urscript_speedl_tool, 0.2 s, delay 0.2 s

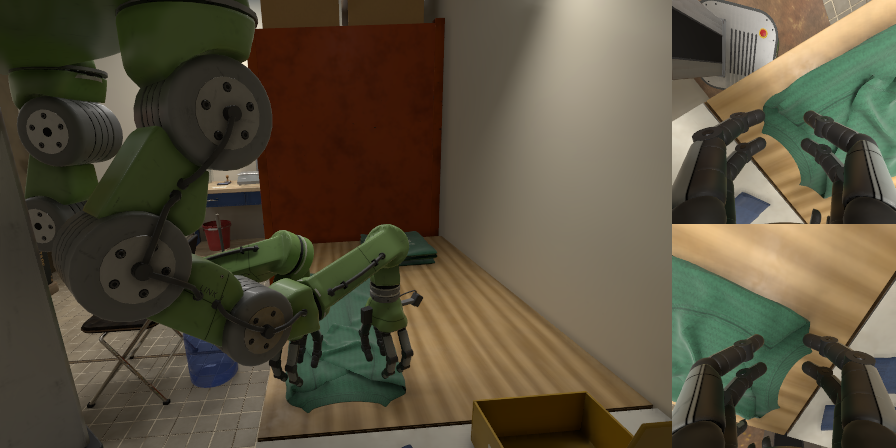R 81 465 639, -1 100 2, 45 2 -89, 43, tips 19 -30 147, 18 29 147, -18 29 147, -18 -29 147. L -97 465 625, 0 100 2, 45 -2 89, 42, tips 18 29 147, 18 -29 147, -18 -29 147, -18 29 147. Base. Camera 533, -1 25 97, 100 5 0

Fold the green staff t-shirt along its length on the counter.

speedl(in_tool([0.003, 0.007, 0.046, 0.08, 0.00, 0.03]), a=5) # right
rq_move(169) # right
set_thumb([0.000, 0.000, 0.000]) # right
set_index([0.000, 0.000, 0.000]) # right
set_middle([0.000, 0.000, 0.000]) # right
set_ring([0.000, 0.000, 0.000]) # right
speedl(in_tool([-0.011, 0.002, 0.047, -0.07, 0.00, 0.02]), a=5) # left
rq_move(170) # left
set_thumb([0.000, 0.000, 0.000]) # left
set_index([0.000, 0.000, 0.000]) # left
set_middle([0.000, 0.000, 0.000]) # left
set_ring([0.000, 0.000, 0.000]) # left
set_base([0.000, 0.000, 0.00])
